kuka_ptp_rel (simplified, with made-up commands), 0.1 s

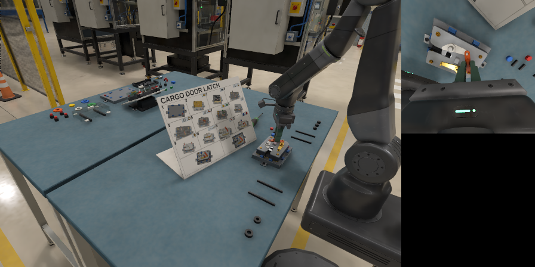R joints 13 24 116 0 40 -43, 360 -135 66, 0 0 -100, 50 -87 0, 10. Torso joints 487. Base. Camera 174 696 553, 49 -71 -52, -82 -58 2

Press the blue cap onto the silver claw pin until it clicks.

GRIP(19.8)
